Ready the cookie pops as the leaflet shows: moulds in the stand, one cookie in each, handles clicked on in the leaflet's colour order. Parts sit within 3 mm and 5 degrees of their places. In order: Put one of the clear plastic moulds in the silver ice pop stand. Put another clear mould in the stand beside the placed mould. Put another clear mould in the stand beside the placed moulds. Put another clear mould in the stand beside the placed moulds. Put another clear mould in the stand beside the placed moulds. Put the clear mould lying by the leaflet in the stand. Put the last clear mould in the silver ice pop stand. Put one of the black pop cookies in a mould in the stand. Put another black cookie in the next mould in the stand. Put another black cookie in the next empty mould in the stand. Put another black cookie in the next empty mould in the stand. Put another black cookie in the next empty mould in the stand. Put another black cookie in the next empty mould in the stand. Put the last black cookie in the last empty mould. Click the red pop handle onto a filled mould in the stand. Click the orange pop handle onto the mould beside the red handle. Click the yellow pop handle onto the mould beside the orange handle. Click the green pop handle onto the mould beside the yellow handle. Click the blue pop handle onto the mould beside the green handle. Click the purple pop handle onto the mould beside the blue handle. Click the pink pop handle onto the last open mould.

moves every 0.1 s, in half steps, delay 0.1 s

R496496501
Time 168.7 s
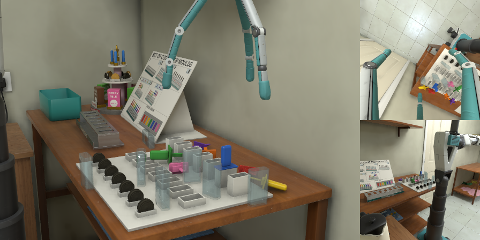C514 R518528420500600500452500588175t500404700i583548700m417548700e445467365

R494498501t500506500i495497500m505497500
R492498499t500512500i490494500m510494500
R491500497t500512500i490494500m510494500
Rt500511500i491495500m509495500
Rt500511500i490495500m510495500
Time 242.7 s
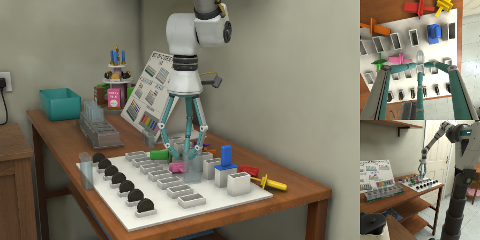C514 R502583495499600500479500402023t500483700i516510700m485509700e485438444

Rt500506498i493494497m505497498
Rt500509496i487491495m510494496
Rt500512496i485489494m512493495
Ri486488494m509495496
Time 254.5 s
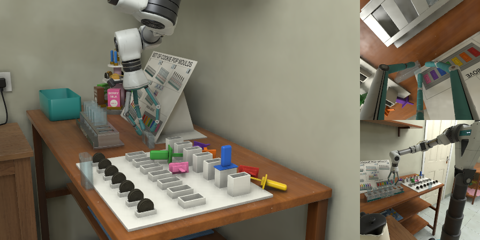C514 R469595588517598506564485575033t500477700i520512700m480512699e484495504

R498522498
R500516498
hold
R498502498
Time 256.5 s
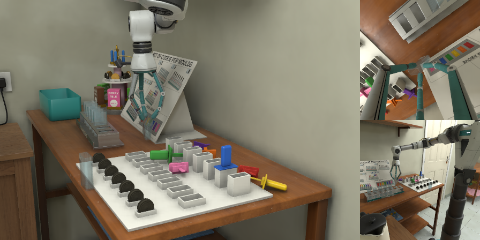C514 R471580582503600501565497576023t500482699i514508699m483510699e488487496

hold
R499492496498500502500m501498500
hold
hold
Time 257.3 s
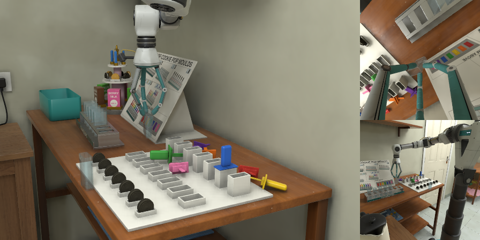C514 R472577580500600500566500576020t500483699i512507698m485508699e489485495

R497496496i497498499
Rt500505499m504495499
R497494496m505494498
Rt500507498i497498499m507492497
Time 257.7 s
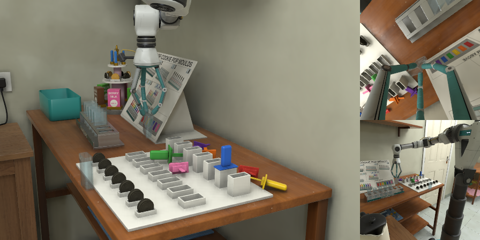C514 R472577580500600500565500576018t500483699i510506698m485510699e489485494

Rt500508498i496498499m508491497
hold
R496494499m508490496
R496496499500504500500
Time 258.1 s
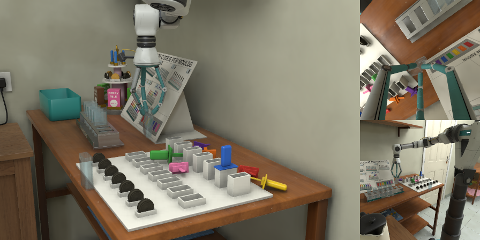C514 R472576580500600500566500576017t500484699i509505698m485510699e489485494

R498498500498514502500m509489496
R498496500495530507500
R498490500491548510500m508489496
R496484503488568512500t500509497
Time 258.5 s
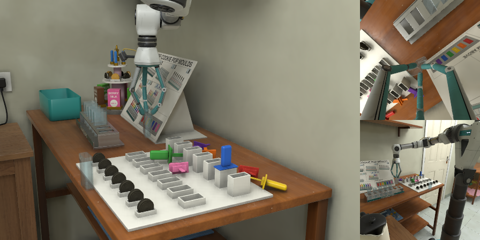C514 R472576580497600498574503568017t500483700i509505698m485509699e489485495

R496480503484586515500
R497478505480598515500
R498478502474604515500m509489495
R496478503470604513500t500510497i496497498m511487495
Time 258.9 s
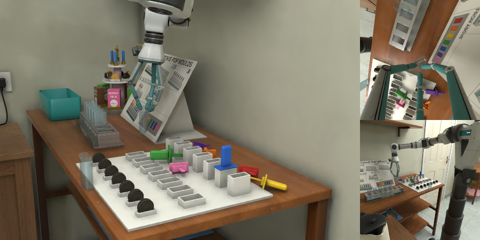C514 R471573581486599492597516521017t500484699i509505698m485509699e488487498

R497480505467600512500t500511496i494496497m512486494
R497482505467592510500
R496486503471578507500i495497498
R496490501477560506500t500511497m512487495
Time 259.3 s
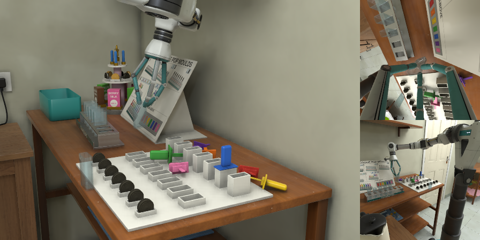C514 R470570581472595486589521460016t500483699i508505697m484509699e486489502

R496496499484538503500
R496498499490520502500
hold
Ri497497499
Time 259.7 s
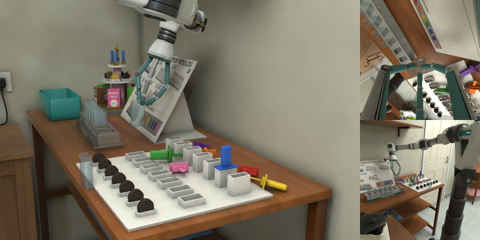C514 R469570581466593484577517438016t500483699i508505697m484509699e485490504

hold
hold
R468496503503500493500
R433496511506500489500
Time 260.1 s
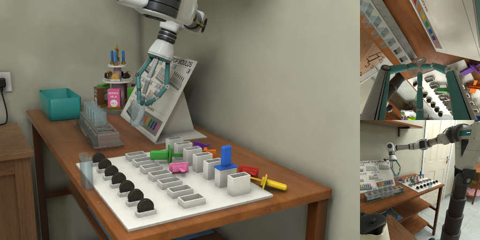C514 R469570582466593483577517438017t500483699i508505697m485509699e485490505

R396494520509498482500
R378492525511498480500
R374492525511498480500
R384494524510498484500
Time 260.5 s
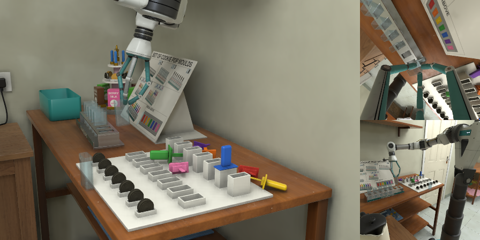C514 R453569585477597488579512440016t500483699i508505697m485509699e485491505

R410498519507498491500
R436502515t499511497i497498499
R465512506
R482516501
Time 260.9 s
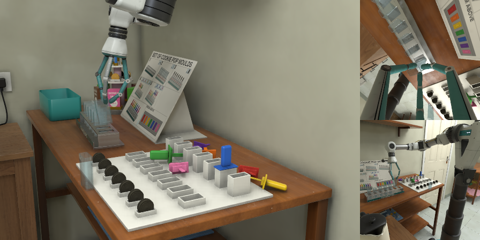C514 R438570589482598492580509441017t500483699i508505697m485509699e481494511

R491516495
R493510495498500502500
R502508500496500511500
R513510504493500517500
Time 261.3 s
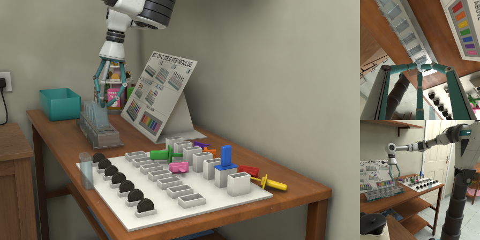C514 R436573589481598491580510441017t500483699i508505697m485509699e480495512

R519510507491500522500
R517510505493500519500
R509504503496500513500
hold
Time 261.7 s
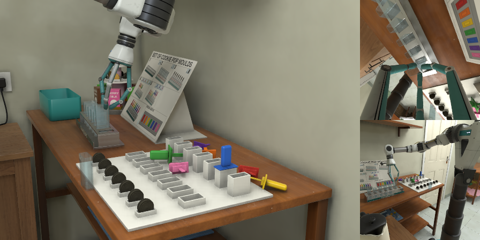C514 R439575590470594486578516440017t500483699i508505697m485509699e479497513

R500498498
hold
hold
R498506498
R498518498
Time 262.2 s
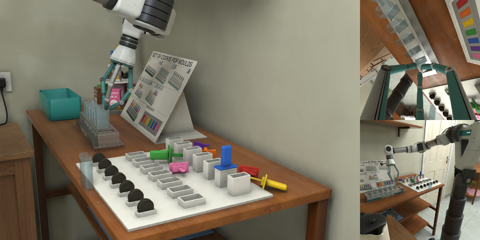C514 R439575590468594486578517440017t500483699i508505697m485509699e479498513

R498528498
R498532498
R498528498
R498520498t499508497i498499499m509490496
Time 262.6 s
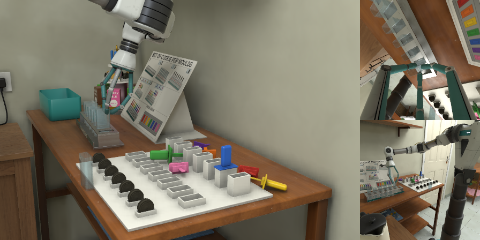C514 R439579590468594486578517440017t500483699i508505697m485509699e478499513

R498510498t500503499i499500500m503497499
Rt500499500i501500500m499500500
Rt500499500i501501500m499501500
Rt500498500i502501500m499500500
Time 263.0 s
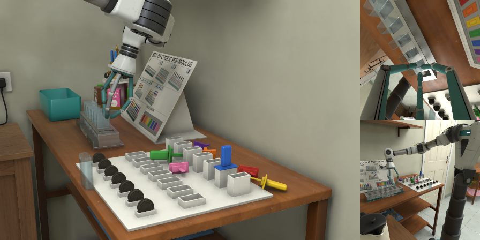C514 R439582590468594486578517440018t500482699i508505698m484509699e478500513

Rt500498500i503501500m498501500
Rt500497500i503502500m497501500
Ri503502500
Ri506503501m499500500
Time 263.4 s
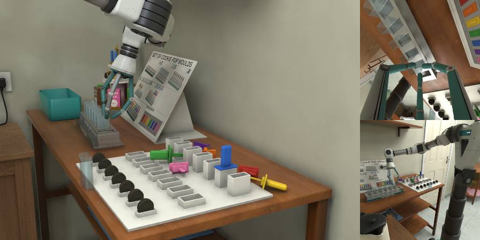C514 R439582590469594486578517440024t500479699i511507697m481511700e478500513

Ri506503502
Rm501500500
Ri503502501
hold
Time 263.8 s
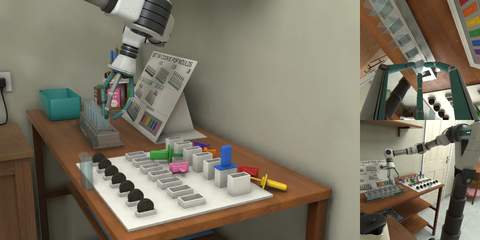C514 R439582590469594486578517440031t500478699i518510699m481511700e478500513

hold
R498488498
R500478498
R504458497
R505446491500498498500t500497500i503501500m497502500
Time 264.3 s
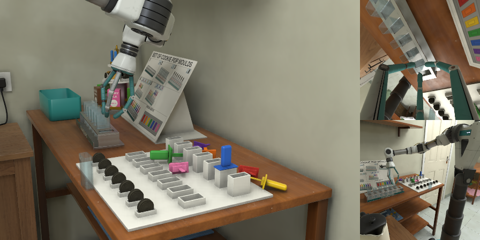C514 R440580590469594486578517440031t500478699i519511699m481511700e478500513

R504444465504494497500t500492500i506504500m494504500
R503452433505488495500t500493500
R502470390509482492500
R499482362513476492500
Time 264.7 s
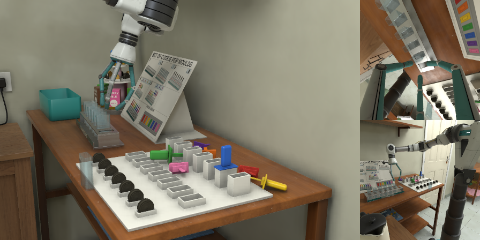C514 R441572583471595487581517444045t500471699i525515700m475515700e482495508

R498492342513474492500
R497494336512472490500
R496496334511472490500
R497496336511472490500
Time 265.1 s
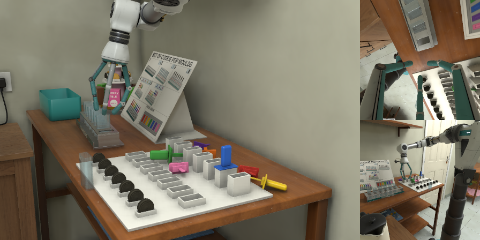C514 R442571557480598492590515459046t500470699i525515700m475515700e491482486

R497496336509472490500
R497496336508470488500e496364401
R497496336508470488500
R497496336508472488500
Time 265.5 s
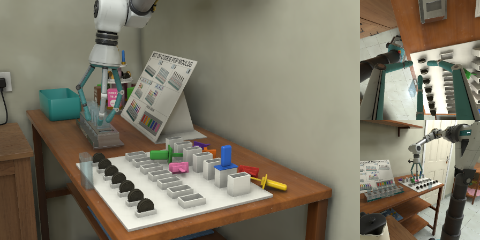C514 R443571528488599495597510477046t500470699i525515700m475515700e494459468

R497496336508472488500
R495498341506472487500
R495504363506476489500
R494512392505480491500
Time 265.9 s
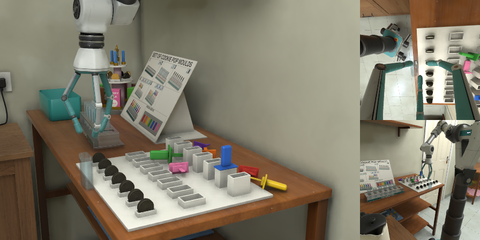C514 R444571500497600499600503494046t500470699i525515699m475515700e488437455

R497516432
R498518464500494498500
R500512488498498498500
R497506496
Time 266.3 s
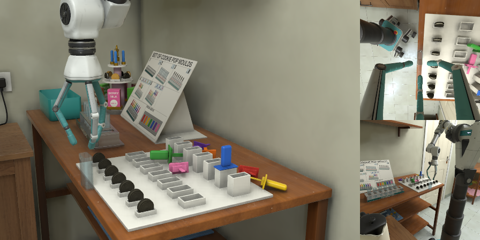C514 R444574488499600501600501501046t500470699i525515699m475515700e485430452

hold
hold
hold
hold
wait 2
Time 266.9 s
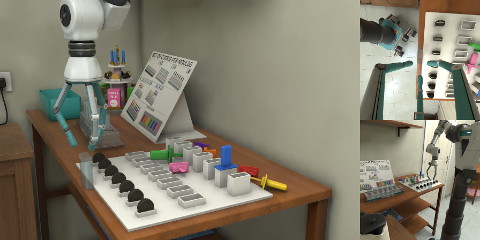C514 R444574488500600501600500501046t500470699i525515699m475515700e486431452

R496500503
hold
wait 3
R498502498
R498508500
